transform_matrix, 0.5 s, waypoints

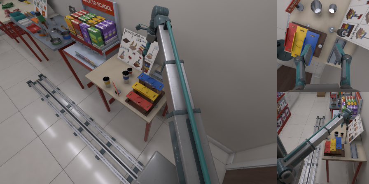R 583 618 1154, -10 23 -97, 92 38 0, 56. Base. Camera 11 216 1638, 45 37 -81, 64 -77 0
matrix: -0.372 0.923 -0.097 0.583 0.893 0.384 0.234 0.618 0.253 0.000 -0.967 1.154; gripper: 0.056
base: 0.000 0.000 0.000

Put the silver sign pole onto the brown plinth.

matrix: -0.531 0.847 -0.005 0.631 0.847 0.531 0.004 0.671 0.006 -0.002 -1.000 1.124
